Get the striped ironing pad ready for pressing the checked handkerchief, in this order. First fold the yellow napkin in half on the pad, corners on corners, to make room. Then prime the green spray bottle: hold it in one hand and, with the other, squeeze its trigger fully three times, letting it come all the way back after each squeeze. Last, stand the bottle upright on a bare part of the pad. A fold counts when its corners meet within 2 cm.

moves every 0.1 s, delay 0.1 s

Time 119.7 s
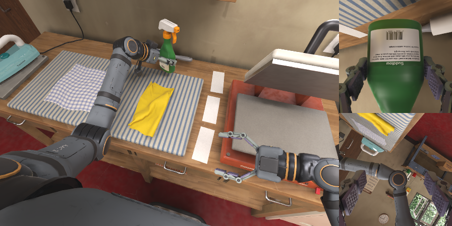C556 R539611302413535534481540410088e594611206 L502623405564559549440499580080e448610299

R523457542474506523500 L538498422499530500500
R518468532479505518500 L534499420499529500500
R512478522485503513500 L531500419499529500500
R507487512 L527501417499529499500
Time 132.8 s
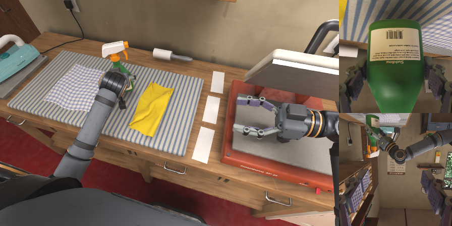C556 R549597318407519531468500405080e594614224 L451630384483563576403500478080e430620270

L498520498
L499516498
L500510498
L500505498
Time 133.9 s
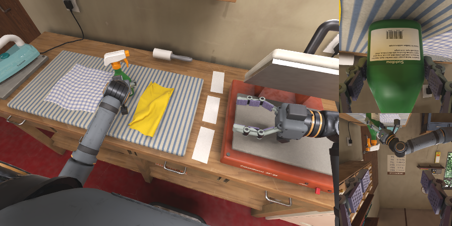C556 R549597318407519531468500405080e594613224 L450637384482563576403500477080e431621267

hold
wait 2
L500499499500500500526
hold
hold
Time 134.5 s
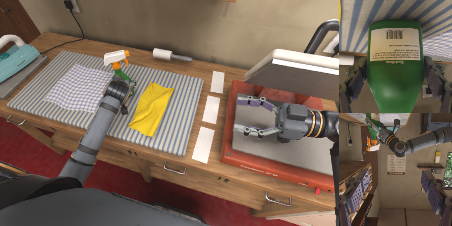C556 R549597318407519531468500405080e594613224 L450637384482563576403500477080e431621267

hold
hold
hold
hold
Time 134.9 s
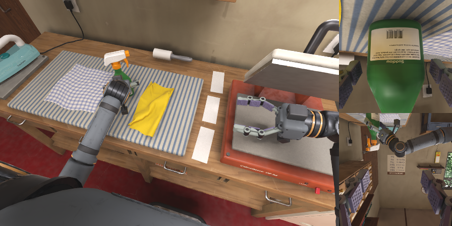C556 R549597318407519531468500405080e594613224 L450637384482563576403500477106e431621268

hold
L500496496
L501491492
L503483484
L505473474
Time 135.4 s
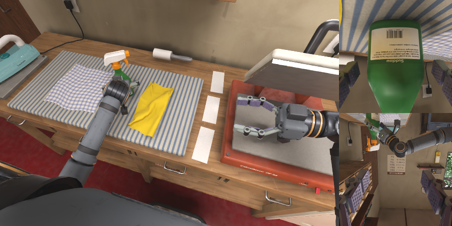C556 R549597318407519531468500405080e594613224 L451636383482563576403500477106e431621266

L507463466
L509456461
L509453460
L509452461
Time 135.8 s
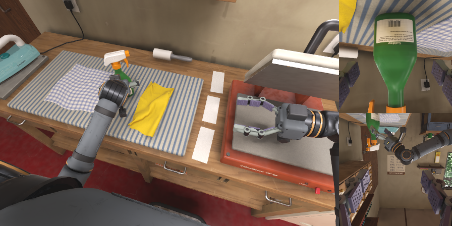C556 R549597318407519531468500405080e594613224 L453624372482563576403500477106e431622262

L507457467
L505465475
L503477484
L501487491
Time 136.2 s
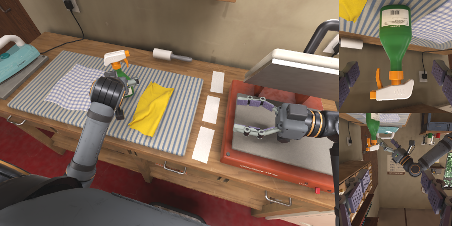C556 R549597318407519531468500405080e594613225 L456611362483563576403500477106e437623260

hold
hold
hold
hold
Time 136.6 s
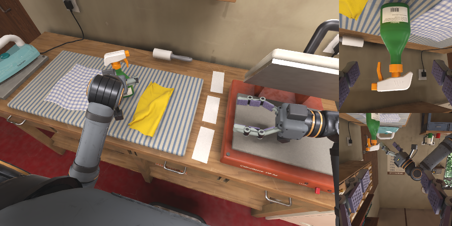C556 R549597318407519531468500405080e594613224 L456609360482563576403500477106e438624260

hold
hold
hold
hold
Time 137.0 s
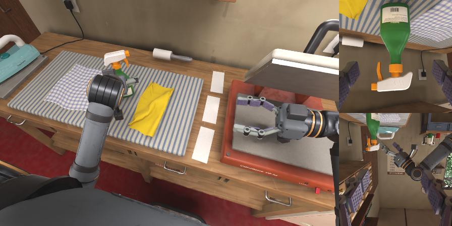C556 R549597318407519531468500405080e594613224 L456609360482563576403500477106e438624260

hold
hold
hold
hold
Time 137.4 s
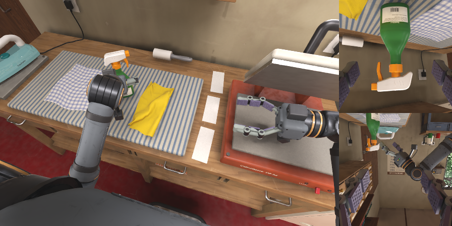C556 R549597318407519531468500405080e594613224 L456609360482563576403500477106e438624260

done
